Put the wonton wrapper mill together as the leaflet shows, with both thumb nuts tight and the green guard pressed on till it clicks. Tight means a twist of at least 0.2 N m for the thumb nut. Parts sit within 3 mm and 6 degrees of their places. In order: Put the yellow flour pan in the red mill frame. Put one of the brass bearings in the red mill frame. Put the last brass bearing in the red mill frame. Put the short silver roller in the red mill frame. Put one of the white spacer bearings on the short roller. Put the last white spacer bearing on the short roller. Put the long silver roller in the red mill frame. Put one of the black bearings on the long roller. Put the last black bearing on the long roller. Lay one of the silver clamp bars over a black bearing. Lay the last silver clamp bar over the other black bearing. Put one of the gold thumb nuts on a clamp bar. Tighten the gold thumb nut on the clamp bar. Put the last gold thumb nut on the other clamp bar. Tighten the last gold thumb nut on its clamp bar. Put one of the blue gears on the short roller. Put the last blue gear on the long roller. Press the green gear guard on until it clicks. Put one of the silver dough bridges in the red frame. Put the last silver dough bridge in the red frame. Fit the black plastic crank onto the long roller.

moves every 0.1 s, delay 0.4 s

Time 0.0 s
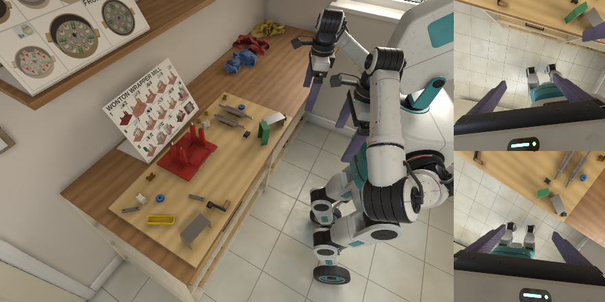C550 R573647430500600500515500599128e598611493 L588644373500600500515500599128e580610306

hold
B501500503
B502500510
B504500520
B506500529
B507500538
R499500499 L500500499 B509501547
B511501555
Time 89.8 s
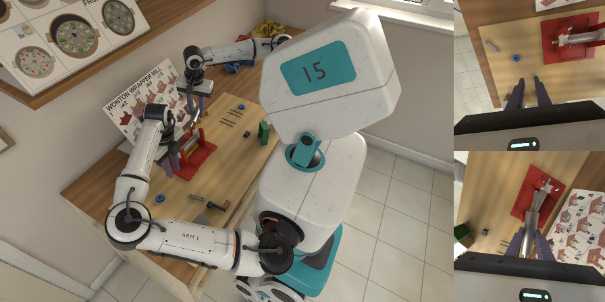C550 R465681436494600506406492532031e542612448 L454684372500600501551500586026e451625297

R500523499
R501513500500500500500
R501507501
R500504501
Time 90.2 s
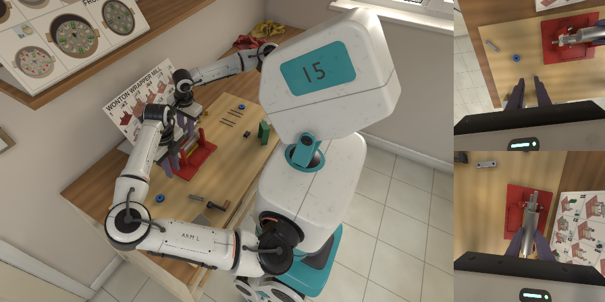C550 R458696427491599506415490551031e535618445 L454684373500600501551500586026e451625297

R500503500
hold
hold
R501499500
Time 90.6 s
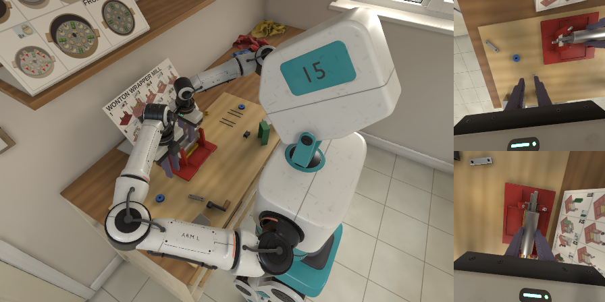C550 R458700428491599505415490551031e534620445 L454684373500600501551499586026e451625297

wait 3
R500501500
R500503500500500501500
R501505500
R501505500e499499499
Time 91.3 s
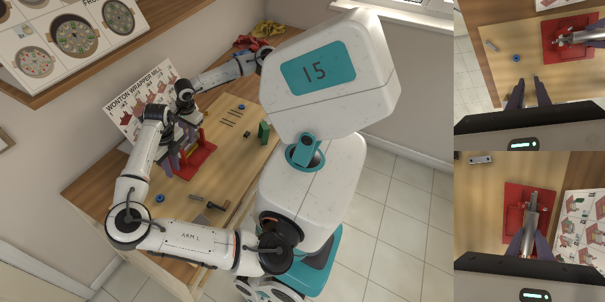C550 R458701428491599506415490551031e534620446 L454684373500600501551499586026e451625297

R500503500
R500500500
hold
R500499500
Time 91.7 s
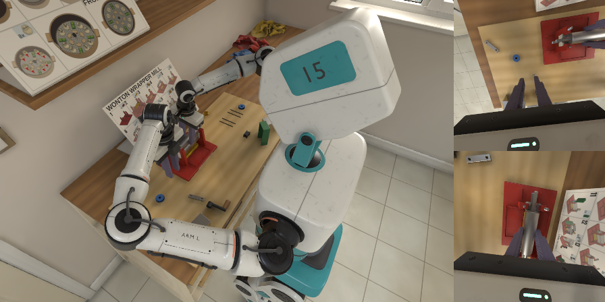C550 R458704428491599505415489551031e535620446 L454684373500600501551499586026e451625297

hold
hold
R500500500500500500514
R500500500500500500508
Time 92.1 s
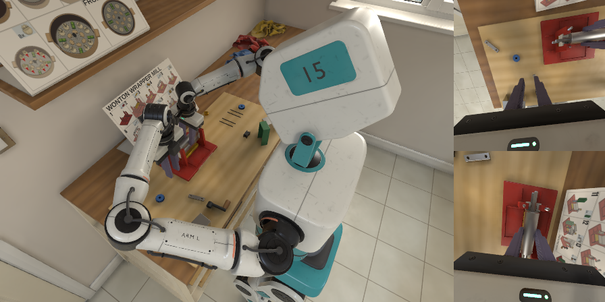C550 R458704428491599506415489551031e534620446 L454684373500600501551499586026e451625297

hold
hold
hold
hold
hold
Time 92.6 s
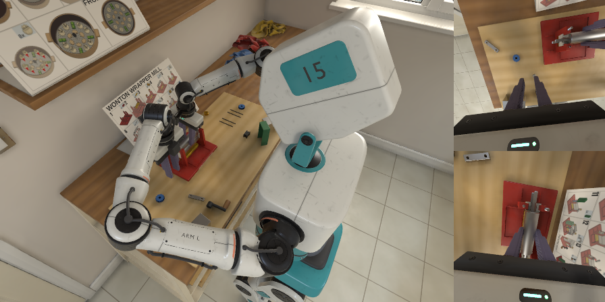C550 R458704428491599506415489551031e534620445 L454684373500600501551499586026e451625297

hold
R501494500
R501486500
R503474501
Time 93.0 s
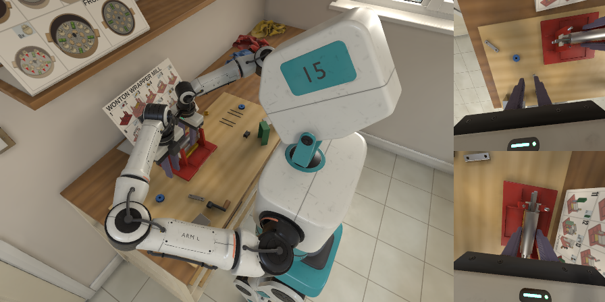C550 R458704428491599506415489551039e534620446 L454684373500600501551499586026e451625297

R508466503499500500500
R526471511499500499500
R544483519499500498495
R553496523499500498500
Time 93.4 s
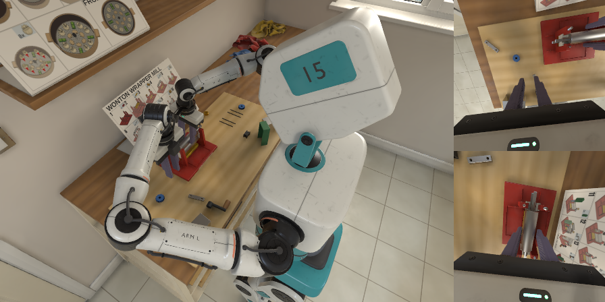C550 R459698428491599506415489551039e536617446 L454684372500600501551499586026e451625297

R555506524499501497500
R554513523498501496500
R554517522
R554521522498500497500e547512518
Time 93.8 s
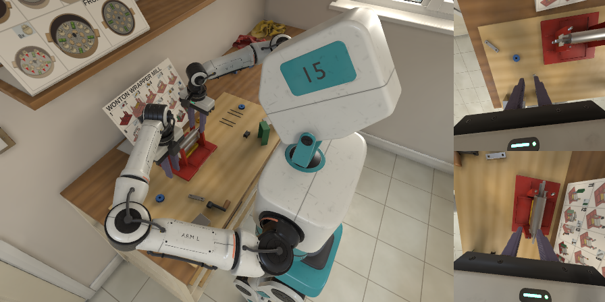C550 R475689435492600504415491551036e552612455 L454684373500600501551499586026e451625297

R552523521498500496500e545516515
R549526521e544528515
R546528520499501497500e543533513
R538527516e535531508
